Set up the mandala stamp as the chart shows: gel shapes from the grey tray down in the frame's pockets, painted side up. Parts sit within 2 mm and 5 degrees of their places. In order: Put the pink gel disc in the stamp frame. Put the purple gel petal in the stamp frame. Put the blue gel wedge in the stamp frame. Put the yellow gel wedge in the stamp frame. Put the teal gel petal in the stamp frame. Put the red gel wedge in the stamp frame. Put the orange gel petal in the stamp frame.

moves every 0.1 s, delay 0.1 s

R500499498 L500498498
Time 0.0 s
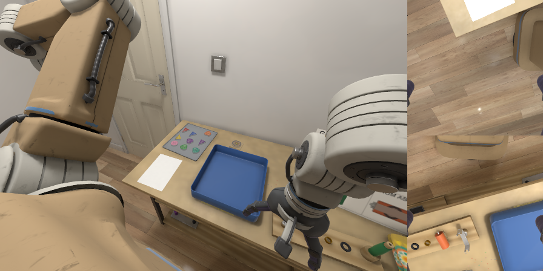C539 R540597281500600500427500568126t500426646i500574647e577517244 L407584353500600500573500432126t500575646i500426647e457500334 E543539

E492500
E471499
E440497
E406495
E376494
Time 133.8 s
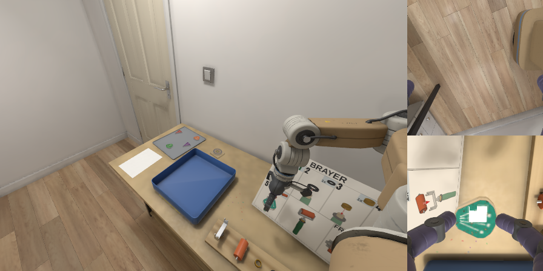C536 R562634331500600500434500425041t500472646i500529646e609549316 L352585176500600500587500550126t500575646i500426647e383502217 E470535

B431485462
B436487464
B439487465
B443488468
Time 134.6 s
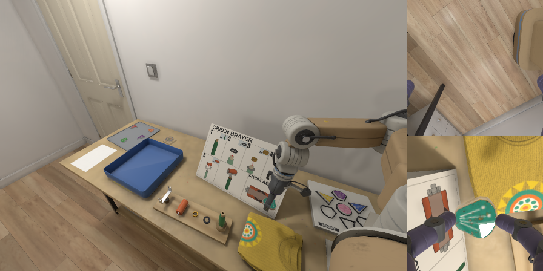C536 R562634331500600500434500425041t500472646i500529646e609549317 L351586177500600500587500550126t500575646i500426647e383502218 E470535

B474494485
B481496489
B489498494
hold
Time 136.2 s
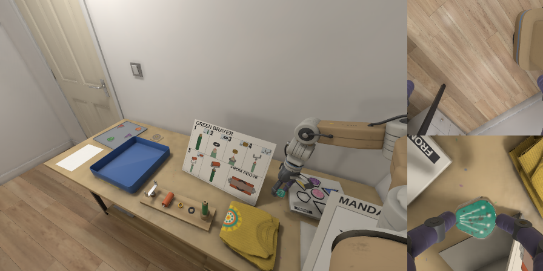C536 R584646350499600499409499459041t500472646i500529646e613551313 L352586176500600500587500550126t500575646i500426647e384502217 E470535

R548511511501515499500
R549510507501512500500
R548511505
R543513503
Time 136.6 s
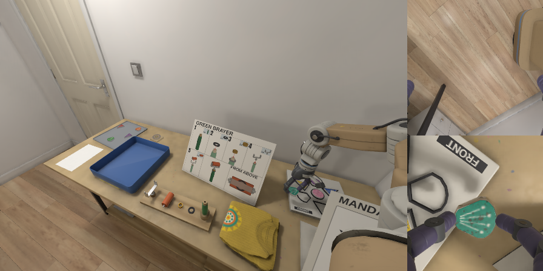C536 R604651356500600499402500480041t500472646i500529646e614552312 L352586176500600500587500550126t500575646i500426647e384502217 E470535

R532516501501500499500
R519516500
R508510500
hold
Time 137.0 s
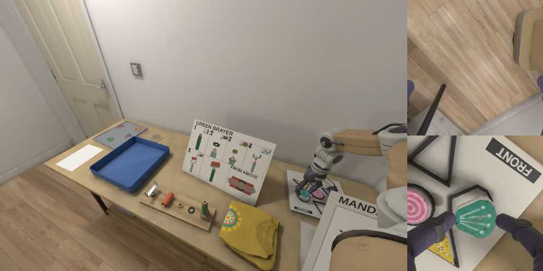C536 R617658357500600500402500482041t500472646i500529646e612555313 L352586176500600500587500550126t500575646i500426647e384502218 E470535

hold
hold
hold
hold
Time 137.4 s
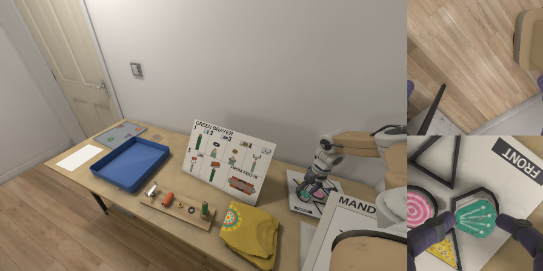C536 R618659357500600500402500482041t500472646i500529646e612556313 L352586176500600500587500550126t500575646i500426647e384502218 E470535

hold
R500499498
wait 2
R500498499
hold
R500501499500501500500
R501504499
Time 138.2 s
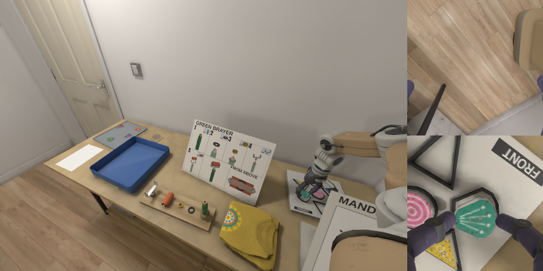C536 R618659357500600500402500482041t500472646i500529646e612556313 L352586176500600500587500550126t500575646i500426647e384502218 E470535

R500504499
R500502499
hold
hold
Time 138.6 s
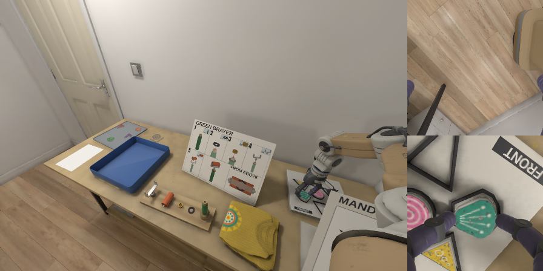C536 R618661357500600500401500483041t500472646i500529646e611557313 L352586176500600500587500550126t500575646i500426647e384502218 E470535

hold
hold
R501499498
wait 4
R499499499500499500500
hold
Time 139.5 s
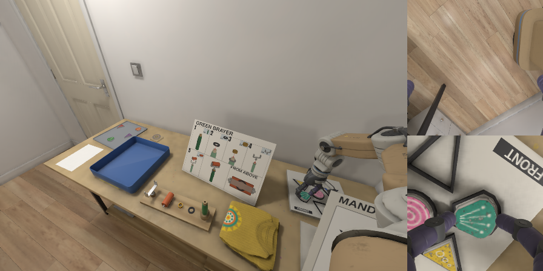C536 R618661357500600500401500483041t500472646i500529646e612557313 L352586176500600500587500550126t500575646i500426647e384502218 E470535

hold
R499500499
hold
hold
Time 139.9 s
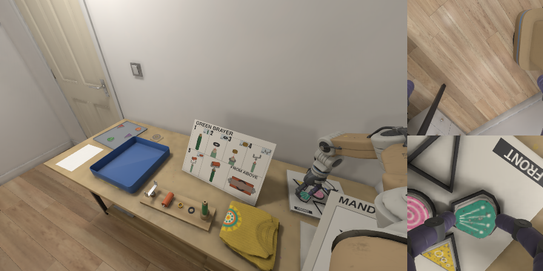C536 R618661357500600500402500482041t500471646i500529646e612557313 L352586176500600500587500550126t500575646i500426647e384502218 E470535

hold
Rt500505499i500494499
Rt500501500i500500501
Rt500498500i500502500
Rt500496500i500505500
hold
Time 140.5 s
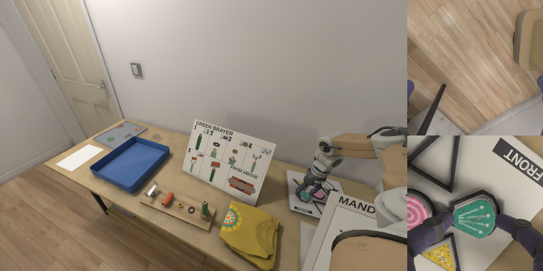C536 R618661357500600500402500482043t500469646i500529646e611557313 L352586176500600500587500550126t500575646i500426647e384502218 E470535

Rt500497500
hold
hold
Ri500501501
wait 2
R500492499t500505500i500490500
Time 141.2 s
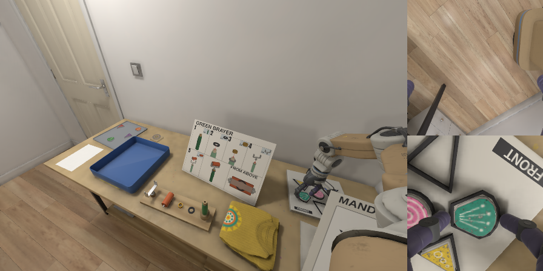C536 R618661357500600500402500482053t500465646i500534647e611557313 L352586176500600500587500550126t500575646i500426647e384502218 E470535

R499485499500501500500
R492477498500504500500t500505500i500494500
R482474497500508500500t500505500i500496500
R469478494500512500500t500503500i500499500
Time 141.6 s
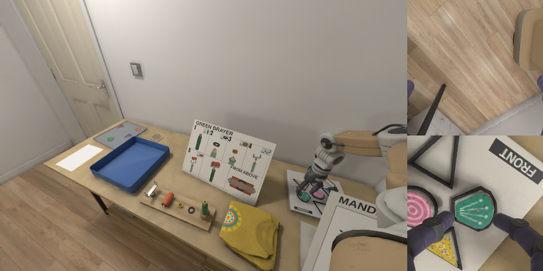C536 R617656356500600500401500484040t500470646i500526647e613554312 L352586176500600500587500550126t500575646i500426647e384502217 E470535

R457485492499515500500t500507498i500489497
R452489490499516500500t500501500i500498500
R452489486500517501500t500501500i500501500
R457487478500517501500i500504501
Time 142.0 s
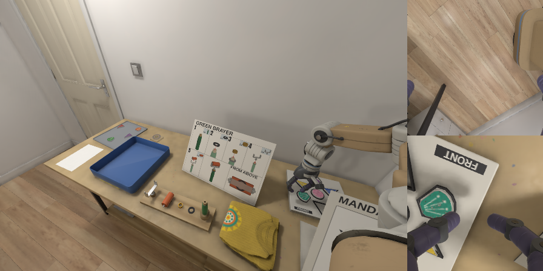C536 R601650354501600500400501504027t500476645i500520646e615551311 L352586176500600500587500550126t500575646i500426647e384502218 E470535

R461484471500517501500
R463483468500514500500
R463483469499511500500
R464484471499507501500
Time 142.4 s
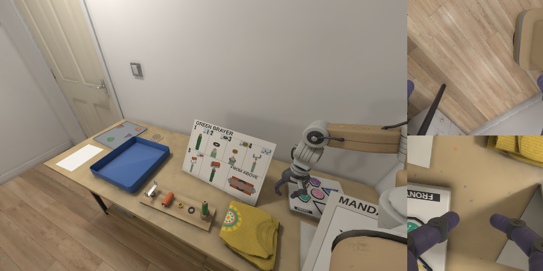C536 R584644344501600501404500526032t500475646i500523646e617550309 L352586176500600500587500550126t500575646i500426647e384502218 E470535

R465485473e493499510
R472488478e491499510
R479490484
R490495490
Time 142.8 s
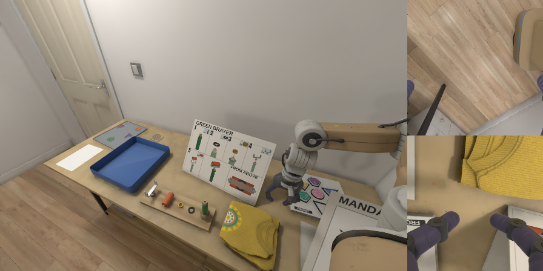C536 R571638334500600501405500532032t500475646i500524646e615549312 L352586176500600500587500550126t500575646i500426647e384502218 E470535

R496498496
hold
hold
hold
hold
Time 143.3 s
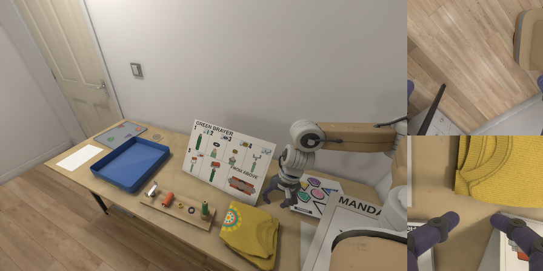C536 R568637331500600500405500532032t500475646i500524646e613550313 L352586176500600500587500550126t500575646i500426647e384502218 E470535

R501499499
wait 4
B502501500
B504502501
R500499500 B507504501
B510505502
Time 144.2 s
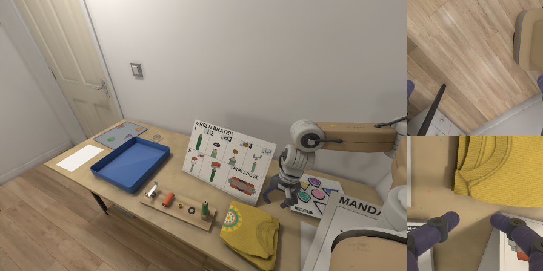C536 R568637331500600500405500532032t500475646i500524646e613550313 L351586176500600500587500550126t500575646i500426647e384502218 E470535

B514507502
B516508503
B519509503
B521510504
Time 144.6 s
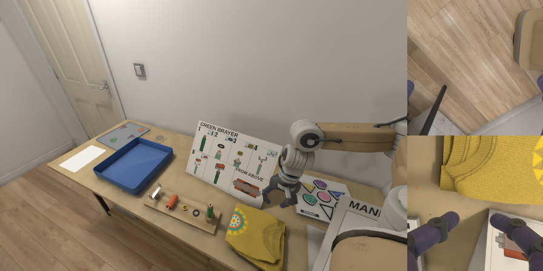C536 R568637332500600500405500532032t500475646i500524646e613550313 L351586176500600500587500550126t500575646i500426647e384502218 E470535

B523512504
B526513505
B529514505
B531515505
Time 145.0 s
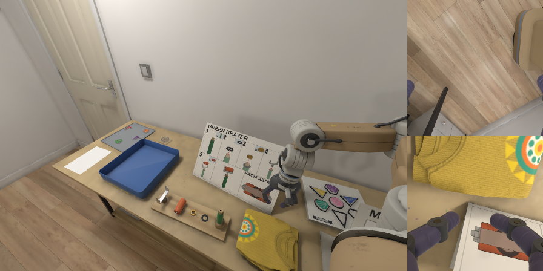C536 R568637332500600500405500532032t500475646i500524646e613550313 L351586176500600500587500550126t500575646i500426647e383502218 E470535

B534517506
B535518506
B537518507
B540520507
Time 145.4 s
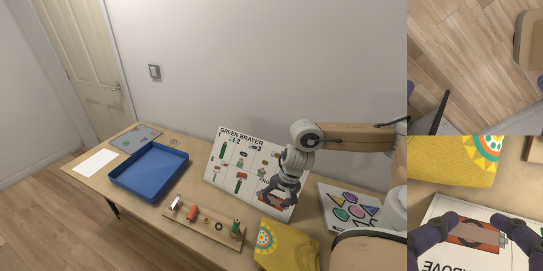C536 R568637331500600500405500532032t500475646i500524646e613550313 L351586176500600500587500550126t500575646i500426647e384502218 E470535

B542521508
B543522508
B545522508
B546523508
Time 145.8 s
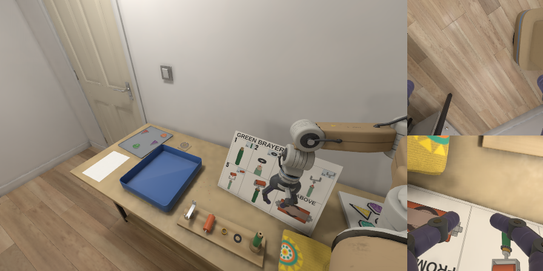C536 R568637332500600500405500532032t500475646i500524646e613550313 L351586176500600500587500550126t500575646i500426647e384502218 E470535

B548524508
B549524509
B551525509
B552527509
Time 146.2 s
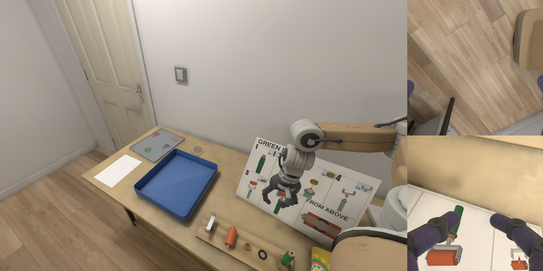C536 R568637331500600500405500532032t500475646i500524646e613550313 L352586176500600500587500550126t500575646i500426647e384502218 E470535

B552527509
B554527510
B554527510
B555528510
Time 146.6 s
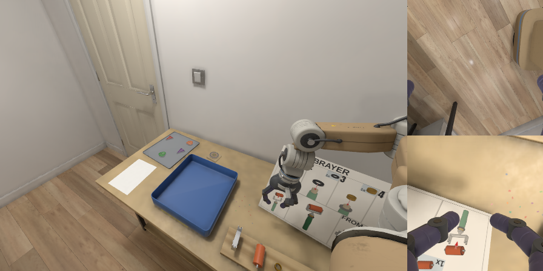C536 R568637331500600500405500532032t500475646i500524646e614550313 L352586176500600500587500550126t500575646i500426647e384502218 E470535

B556528510
B556528510
B556528510
B557528510
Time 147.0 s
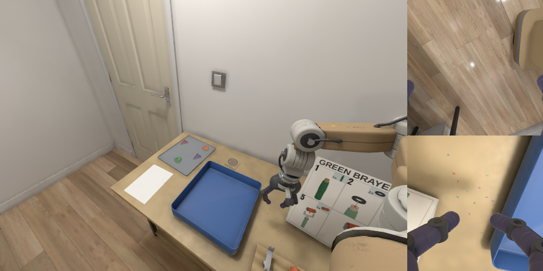C536 R568637331500600500405500532032t500475646i500524646e614550313 L352586176500600500587500550126t500575646i500426647e384502217 E470535

B556528510
B555528510
B557528510
B556528510
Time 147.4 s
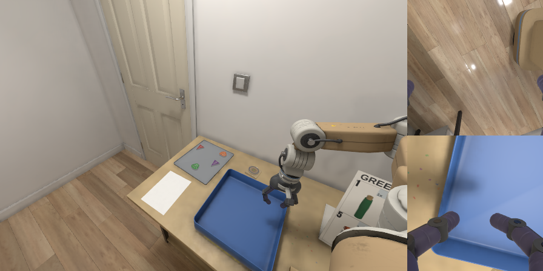C536 R568637331500600500405500532032t500475646i500524646e613549313 L352586176500600500587500550126t500575646i500426647e384502218 E470535

B554527510
B555528510
B554527509
B553526509
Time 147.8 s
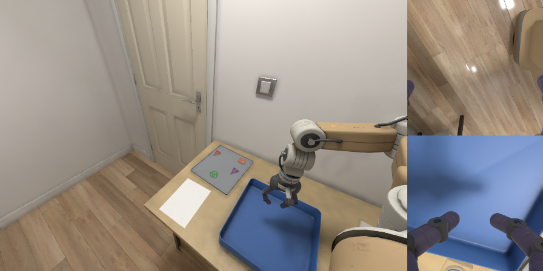C536 R568637331500600500405500532032t500475646i500524646e613549313 L352586176500600500587500550126t500575646i500426647e384502218 E470535

B551526509
B551526509
B549525509
B547523509
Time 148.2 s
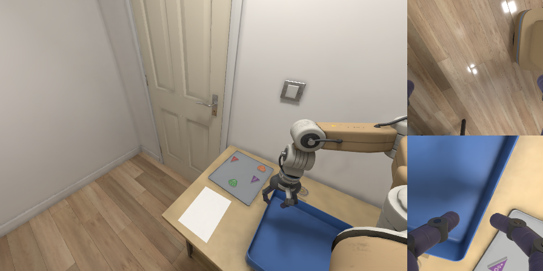C536 R568637331500600500405500532032t500475646i500524646e613549313 L352586176500600500587500550126t500575646i500426647e384502218 E470535

B546523508
B545522508
B542521507
B541521507
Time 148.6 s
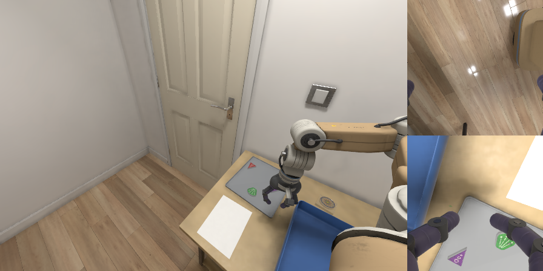C536 R568637331500600500405500532032t500475646i500524646e614549312 L352586176500600500587500550126t500575646i500426647e384502217 E470535

B539520507
B536518507
B535517506
B533516506
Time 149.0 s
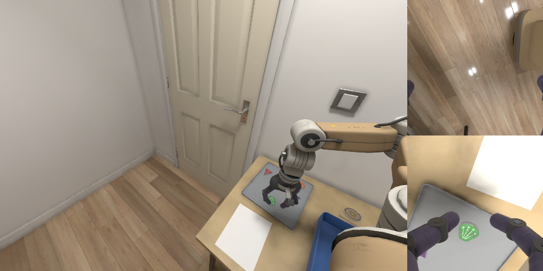C536 R568637331500600500405500532032t500475646i500524646e614549312 L352586176500600500587500550126t500575646i500426647e384502217 E470535

B530515505
B528514505
B525512505
B523511504
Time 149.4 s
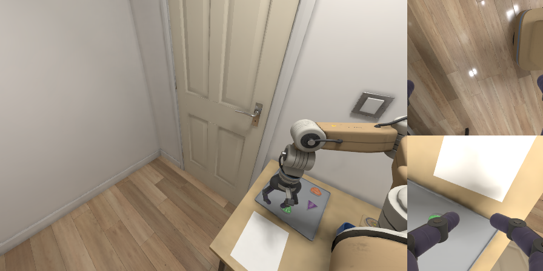C536 R568637331500600500405500532032t500475646i500524646e614549312 L352586176500600500587500550126t500575646i500426647e384502217 E470535

B521510503
B519509503
B515508503
B512507502
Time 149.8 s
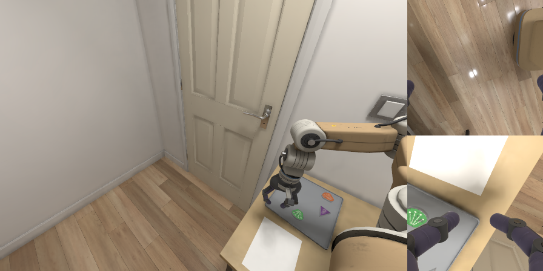C536 R568637331500600500405500532032t500475646i500524646e614549313 L352586176500600500587500550126t500575646i500426647e384502217 E470535

B510505502
B507503502
B504502501
hold
